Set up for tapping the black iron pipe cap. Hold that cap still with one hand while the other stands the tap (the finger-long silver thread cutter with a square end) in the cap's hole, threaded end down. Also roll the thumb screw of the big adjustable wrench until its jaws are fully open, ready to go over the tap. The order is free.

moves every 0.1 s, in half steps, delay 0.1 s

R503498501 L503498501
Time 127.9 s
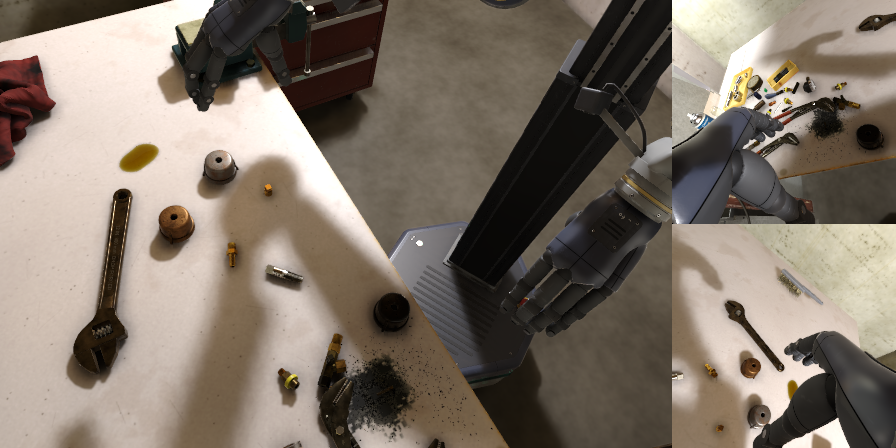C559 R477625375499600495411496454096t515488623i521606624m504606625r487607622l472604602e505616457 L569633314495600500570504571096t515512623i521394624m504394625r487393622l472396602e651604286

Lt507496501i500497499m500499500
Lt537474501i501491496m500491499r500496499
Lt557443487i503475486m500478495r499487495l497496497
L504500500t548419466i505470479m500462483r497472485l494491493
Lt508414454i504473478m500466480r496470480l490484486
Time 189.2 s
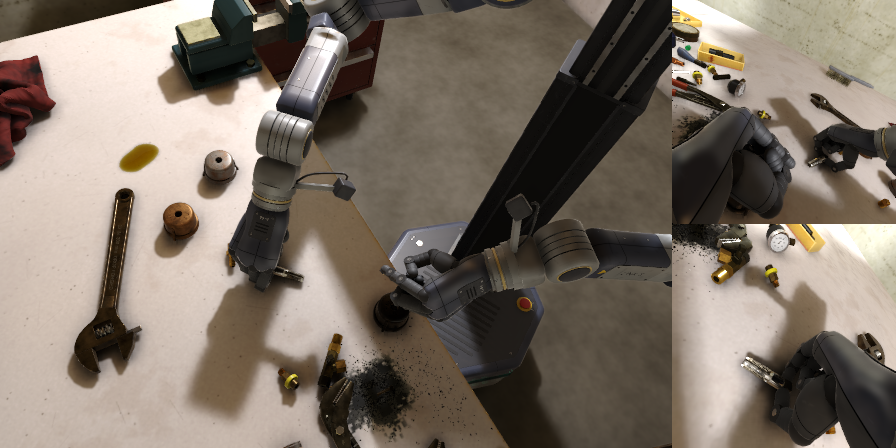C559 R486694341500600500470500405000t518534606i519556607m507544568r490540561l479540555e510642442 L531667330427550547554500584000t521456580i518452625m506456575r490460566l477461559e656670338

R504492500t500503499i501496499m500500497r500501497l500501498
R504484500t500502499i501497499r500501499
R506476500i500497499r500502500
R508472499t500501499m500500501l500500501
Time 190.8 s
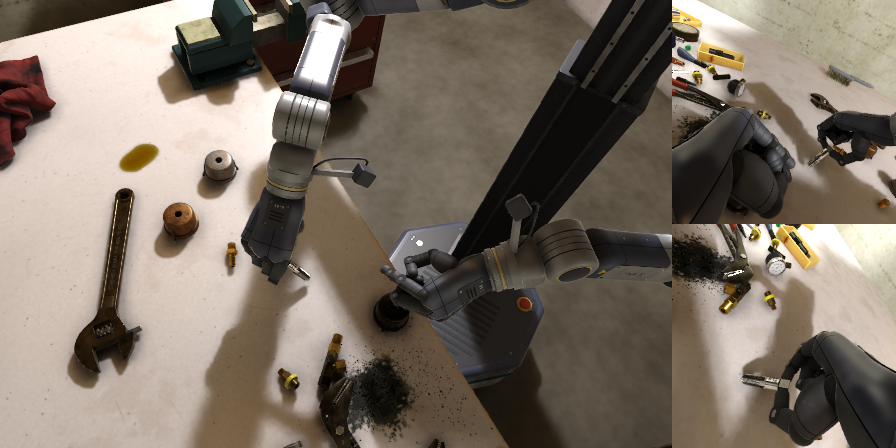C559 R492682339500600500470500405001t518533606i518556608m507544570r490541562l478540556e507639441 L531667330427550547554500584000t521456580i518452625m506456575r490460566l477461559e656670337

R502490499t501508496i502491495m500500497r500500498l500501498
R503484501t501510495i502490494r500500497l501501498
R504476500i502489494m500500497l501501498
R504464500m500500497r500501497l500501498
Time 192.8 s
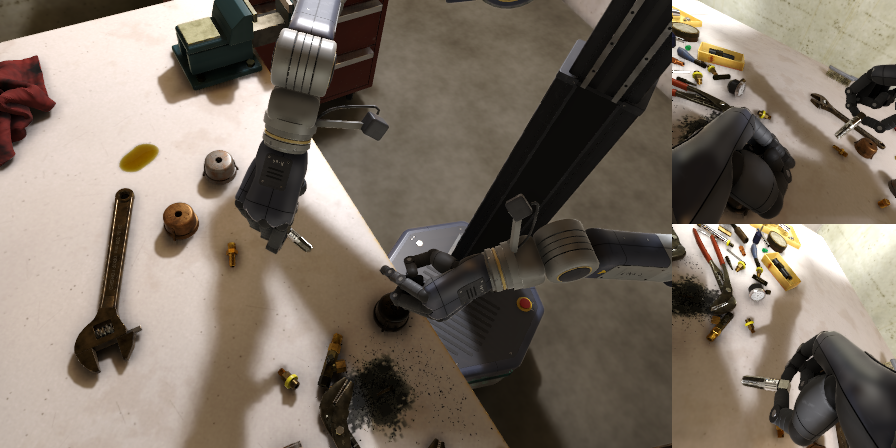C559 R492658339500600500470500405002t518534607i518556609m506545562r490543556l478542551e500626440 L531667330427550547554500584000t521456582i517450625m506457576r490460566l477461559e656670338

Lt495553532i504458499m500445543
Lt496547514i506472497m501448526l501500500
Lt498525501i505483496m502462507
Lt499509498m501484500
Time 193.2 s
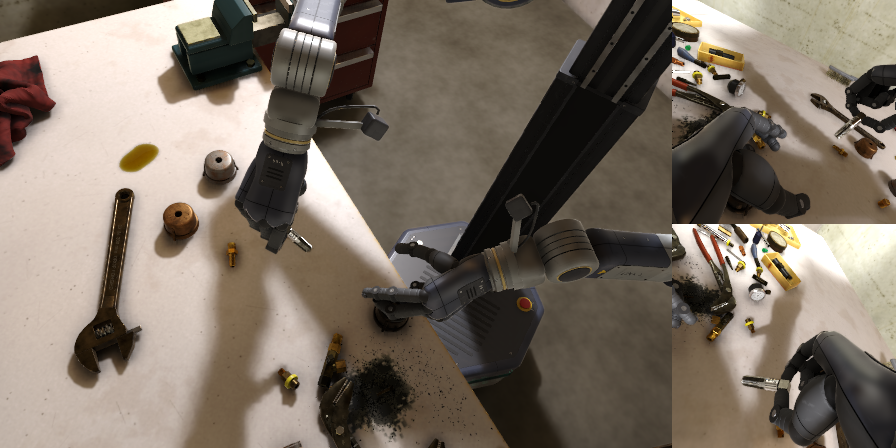C559 R492658339500600500470500405002t518534607i518556609m506545562r490543556l478542551e500627440 L531667330427550547554500584082t516503625i521402627m505410625r490460566l478461559e656670338

hold
hold
Lt500501500m500499500
hold
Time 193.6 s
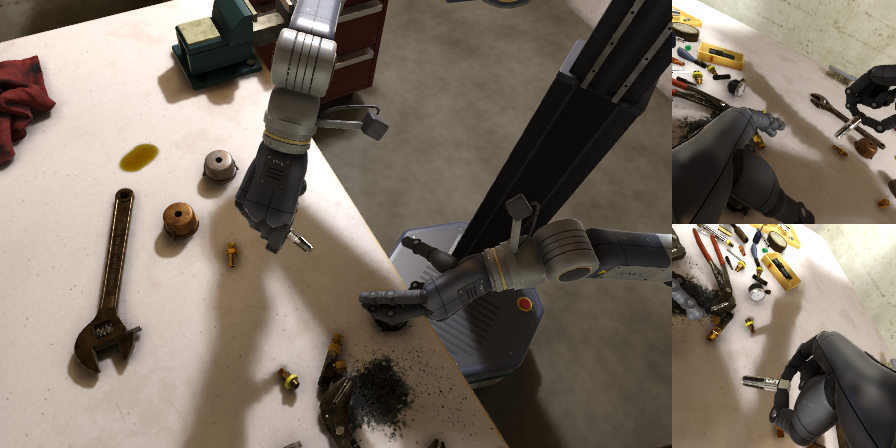C559 R492658339500600500470500405002t518534607i518556609m506545562r490543556l478542551e500627440 L531667330427550547554500584096t515511623i524395624m506394625r490460566l479461559e656670338

hold
hold
R506498500499496503500 L505496496500504500500t500494501i500507501m500507500
R510498498497490503500 L507494491500508500500t500490501m500511500
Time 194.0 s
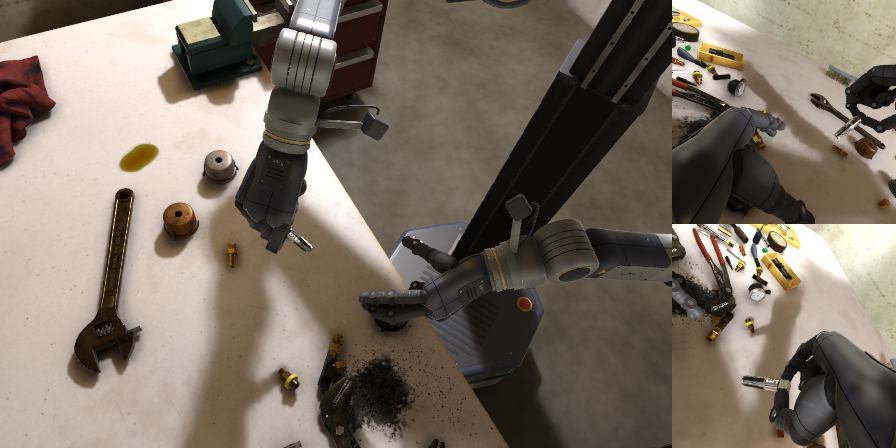C559 R492658339500600500470500405002t518534607i518556609m506545562r490543556l478542551e500627440 L531667330427550547554500584096t515512623i524395624m506394625r490460566l479461559e656670338

R517500495496484506500 L511492485497516499500t500493501i500506500m500505500
R524500495495478509500 L513490480495524498500t500496500i500504500m500504500
R528502495493470509500 L515488472495530498500t500494501i500503501m500503500r500500499
R532502494491466510500 L517490467496532495500t500499500i500501500m500502500r500499500
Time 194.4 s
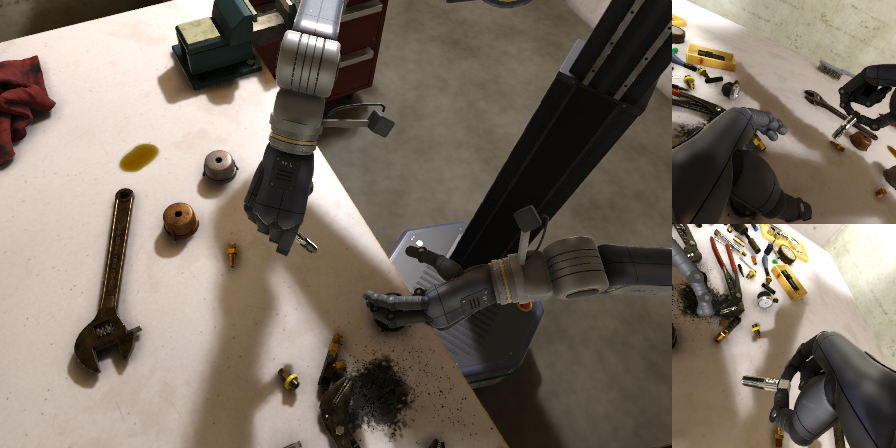C559 R494658338496600497481496402002t518534607i518556609m506545562r490543556l478542551e501628440 L532665327434552554564501577085t515503624i524404625m506402625r490460566l479461559e657666329

R532502494492464512500 L516496470496534495500
R532502494492464512500e504504505 L511506474497534497500e499448434
R532502494492466512500e504504505 L507516475495534498500
R532502494492466512500e503506503 L504522479495534498500
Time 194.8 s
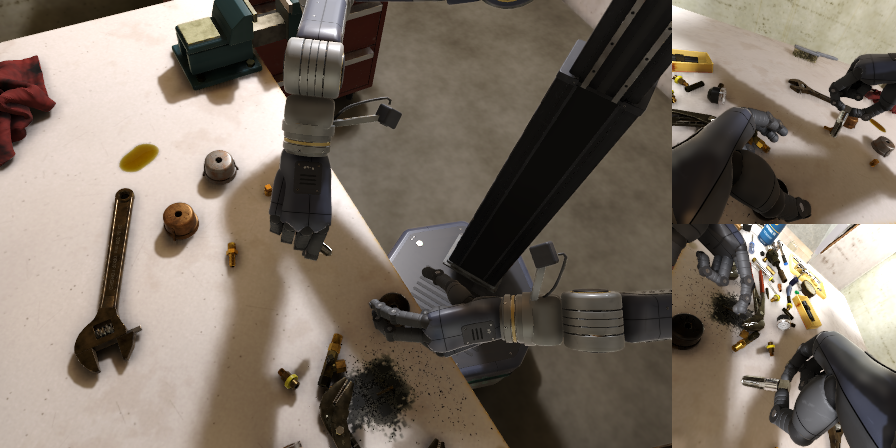C559 R500659336489599489509490401002t518534607i518556609m506545562r490543556l478542551e503630442 L536665321451556567581501559082t515502624i524405625m506405625r490459566l479461559e659655312

R532504494492464512500 L503526480497534497500r500501500
R530504494492464512500 L503528481495534498500
R530502494491466510500 L502526484495530498500
R530502494491466510500 L503522486495526498500
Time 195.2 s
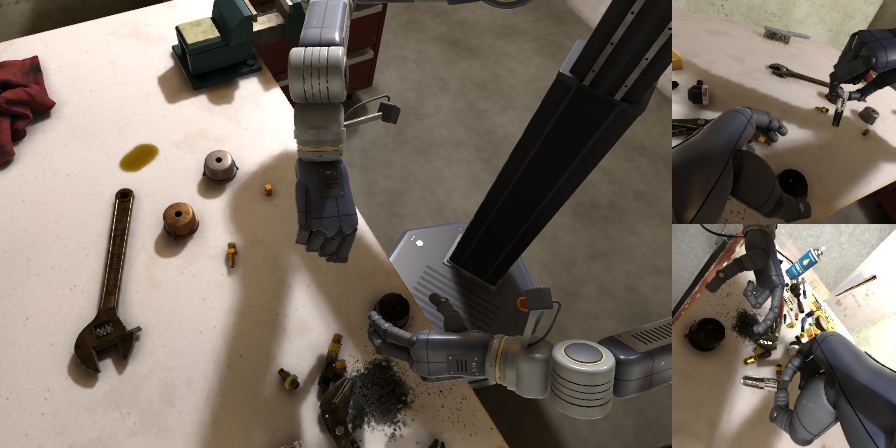C559 R507660334484596479536486408002t518534607i518556609m506545562r490543556l478542551e504632443 L537671316470559575593501536082t515502624i524405625m506405625r490460566l479461559e652650306

R530504494492464512500 L503516490497518499500
R530504494492464512500 L502508495497512499500
R532502494492464512500 L504504499
R531502492492464512500e495502487
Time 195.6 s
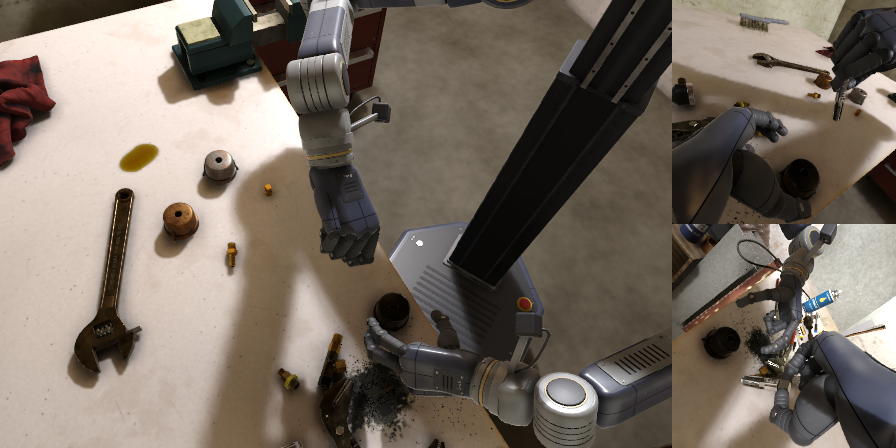C559 R513661332483593468560484422002t518534607i518556609m506545562r490543556l478542551e505635442 L537675314483562577598500522082t515502624i524405625m506405625r490460566l479461559e645647304

R529504493492464512500e494500485
R528504495492466512500
R530502494492466512500
R529502493492464512500
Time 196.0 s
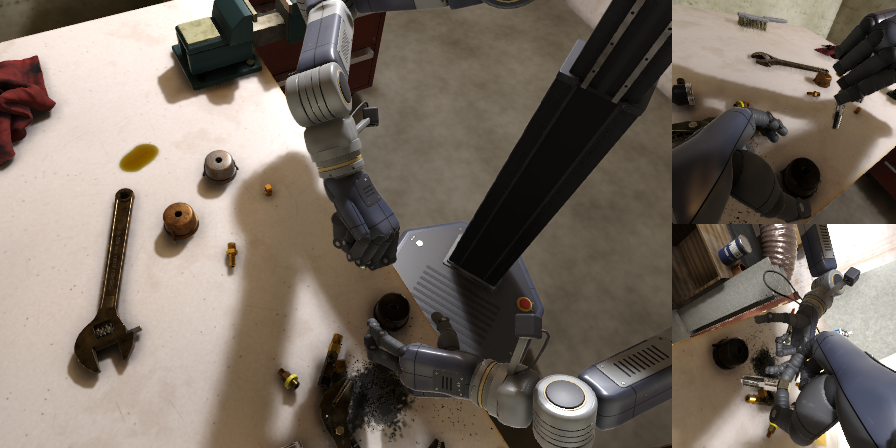C559 R519661330485589458580487442002t518534607i518556609m506545562r490543556l478542551e504635439 L537676313483562577598500521082t515502624i524405625m506405625r490460566l479461559e645647304

R529504493492464512500
R529504493492466512500
R529502493492466512500e492496475
R528502495492466512500e490494476
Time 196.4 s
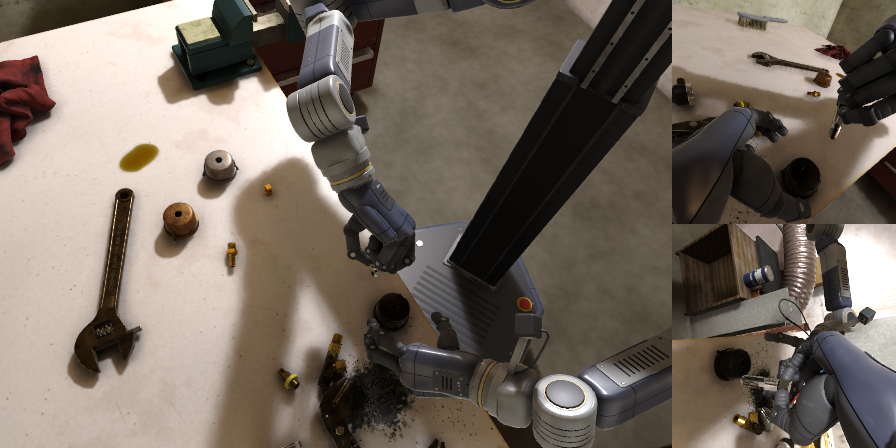C559 R525662328489585449594492466002t518534607i518556609m506545562r490543556l478542551e504637434 L537676313483562577598500522082t515502624i524405625m506405625r490460566l479461559e645647304

R526502494492468512500t500510495i502489492
R522502496493474509500
R516502496496482506500
R510502498497488503500t502509495i497491493l500500499
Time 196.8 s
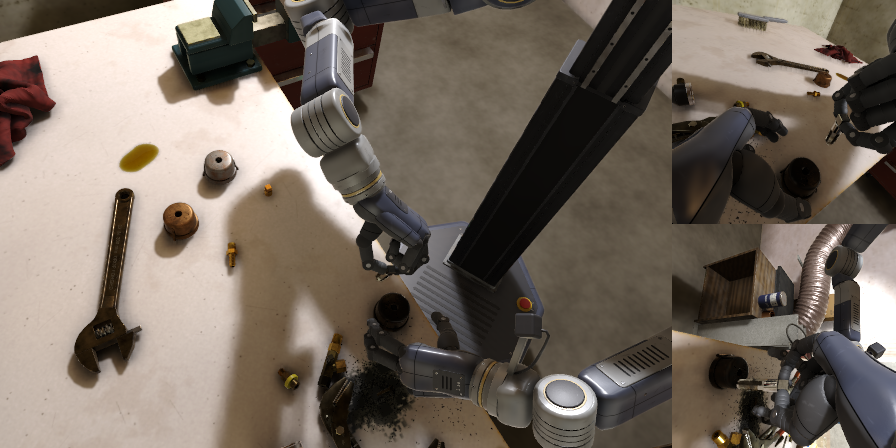C559 R531663326495581442599498490002t516533607i523556609m506545562r490543556l478542551e502636430 L537676313483562577598500522082t515502624i524405625m506405625r490460566l479461559e645647304

R506498500499494503500t503506497i496494496
Rt503505497i498494496
Rm500500501l501500501
hold
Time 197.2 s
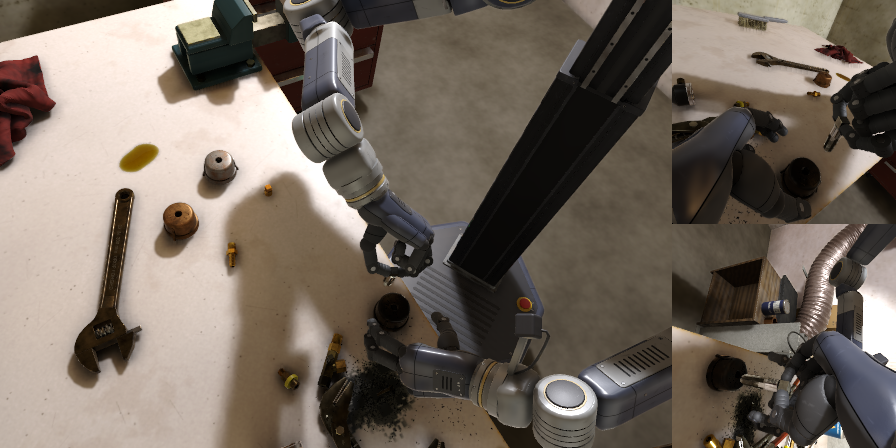C559 R532663325497581441600500495002t518533607i519556608m506545562r490543556l478542550e502636428 L537676313483562577598500522082t515502624i524405625m506405625r490460566l479461559e645647304

hold
hold
R501500502
hold
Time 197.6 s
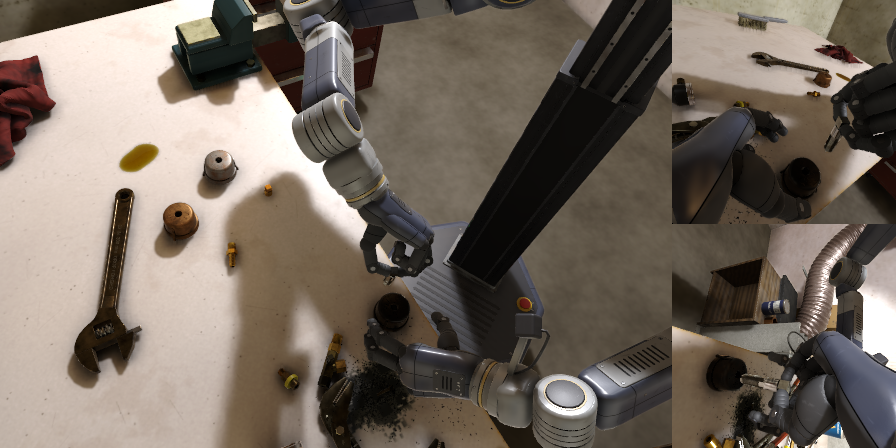C559 R532663325497581441600500495002t518533607i519556608m506545563r490543556l478542551e502636428 L537676313483562577598500522082t515502624i524405625m506405625r490460566l479461559e645647304

hold
hold
R503500501499500496500i500495497r500500501 L502504506
R504502499495500493500m500500501l500499501 L502510510
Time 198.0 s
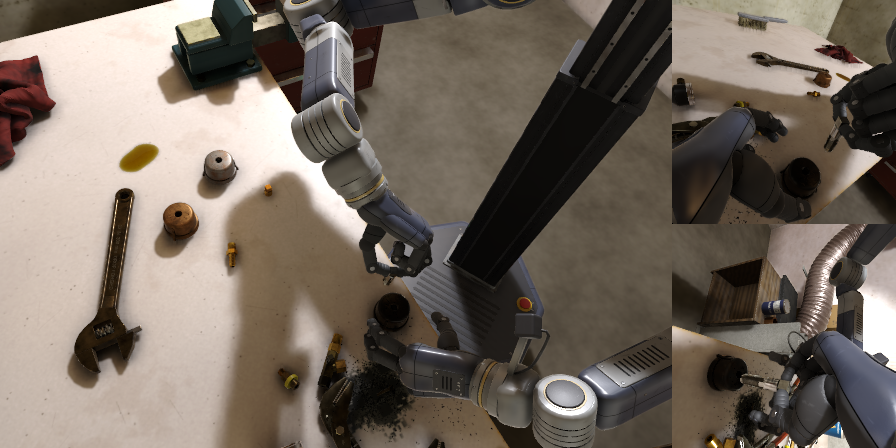C559 R532663326497581441600500495002t518533607i519556608m506545563r490543556l478542551e502636428 L537676313483562577598500522082t515502624i524405625m506405625r490460566l479461559e645647304

R505504496494500490500t500504498 L500518515
R504506494490502485500m500500502r500499501 L499526520
R503508492488502481500 L499530524e497510510
R504508490487502477500i501496497r500500501l501500501 L498530527e497508510
